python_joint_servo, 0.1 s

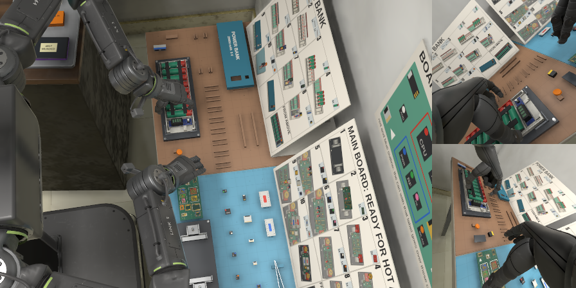R joints 83 29 -102 124 41 -63 68, 413 27 936, 0 0 -100, 76 65 0, 81, tips 13 -10 103, 18 89 104, 3 90 105, -10 90 102, -24 88 86. L joints 82 69 -107 136 32 -67 82, 425 220 922, 0 1 -100, -100 1 0, 45, tips 13 1 103, 13 -77 102, 6 -37 62, -8 -34 55, -18 -33 50. Torso joints 749. Base. Camera 417 -417 2140, 7 39 -92, 99 -16 1
right.servo_j([1.440, 0.508, -1.779, 2.164, 0.717, -1.095, 1.182])
right.gripper.move(0.081)
right.move_thumb(0.013, -0.010, 0.103)
right.move_index(0.018, 0.089, 0.104)
right.move_middle(0.003, 0.090, 0.105)
right.move_ring(-0.010, 0.090, 0.102)
right.move_little(-0.024, 0.088, 0.086)
left.servo_j([1.437, 1.198, -1.868, 2.373, 0.556, -1.163, 1.438])
left.gripper.move(0.045)
left.move_thumb(0.013, 0.001, 0.103)
left.move_index(0.013, -0.077, 0.102)
left.move_middle(0.006, -0.037, 0.062)
left.move_ring(-0.008, -0.034, 0.055)
left.move_little(-0.018, -0.033, 0.050)
torso.move(0.749)
base.move(0.000, 0.000, 0.000)

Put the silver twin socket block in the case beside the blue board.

right.servo_j([1.440, 0.508, -1.779, 2.164, 0.717, -1.096, 1.182])
right.move_ring(-0.011, 0.090, 0.102)
left.servo_j([1.435, 1.389, -1.878, 2.347, 0.581, -1.005, 1.281])
left.gripper.move(0.031)
left.move_thumb(0.013, -0.010, 0.091)
left.move_index(0.014, -0.068, 0.091)
left.move_ring(-0.008, -0.033, 0.054)
base.move(0.000, 0.000, -0.001)
